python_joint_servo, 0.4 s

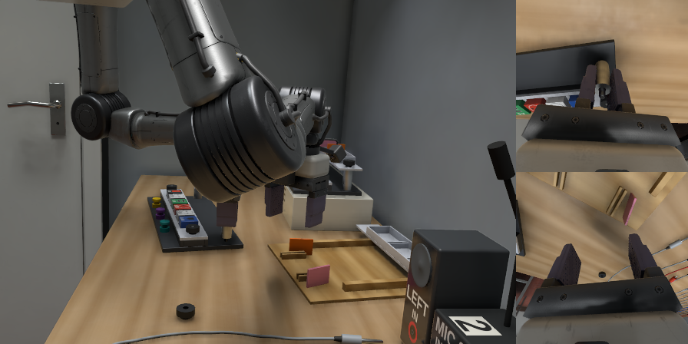R joints 14 31 -53 114 29 -96 25, 330 -139 123, 0 0 -100, 53 -85 0, 69. L joints -2 11 -46 104 6 -95 26, 270 43 60, 0 0 -100, -37 -93 0, 19. Torso joints 550. Camera -14 -864 362, 35 91 -21, 94 -34 6
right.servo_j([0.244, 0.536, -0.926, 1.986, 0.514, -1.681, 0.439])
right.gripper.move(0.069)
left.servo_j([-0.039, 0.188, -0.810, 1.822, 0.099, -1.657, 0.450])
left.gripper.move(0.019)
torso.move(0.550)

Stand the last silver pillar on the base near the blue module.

right.servo_j([0.245, 0.535, -0.927, 1.986, 0.514, -1.681, 0.439])
left.servo_j([-0.038, 0.188, -0.809, 1.796, 0.101, -1.636, 0.446])
left.gripper.move(0.000)
